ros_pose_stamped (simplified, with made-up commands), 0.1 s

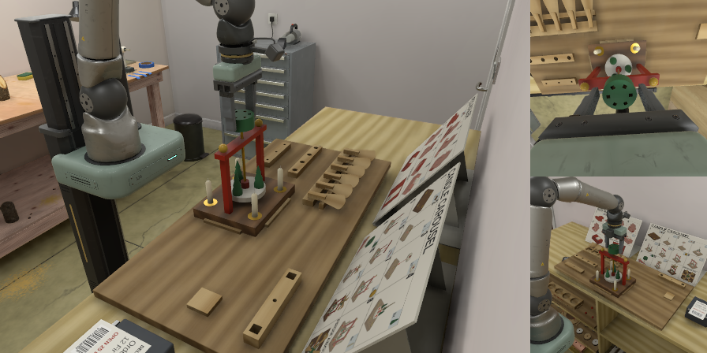R 480 -22 1091, 0 3 -100, 1 -100 -3, 72. Base. Camera 903 -687 1381, -42 77 -48, 88 48 -1
pose: {position: {x: 0.4802, y: -0.0217, z: 1.0905}, orientation: {x: -1.000, y: -0.007, z: -0.002, w: 0.015}}
gripper: {position: 0.0718}
base: {forward: 0.0000, left: 0.0000, turn_left: 0.000}

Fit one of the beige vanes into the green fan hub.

pose: {position: {x: 0.4802, y: -0.0217, z: 1.1025}, orientation: {x: -1.000, y: -0.007, z: -0.002, w: 0.016}}
base: {forward: 0.0000, left: 0.0002, turn_left: 0.000}
